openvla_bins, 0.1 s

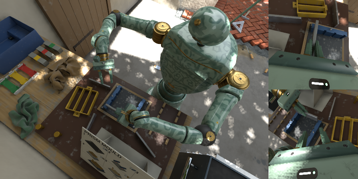R -157 -46 701, 9 95 31, -99 13 -9, 42. L -96 129 713, -63 -3 78, 51 -77 38, 10. Base. Camera 815, 3 -42 -91

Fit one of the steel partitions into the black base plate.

128 128 128 128 128 128 97 128 130 131 128 128 128 0 128 128 128
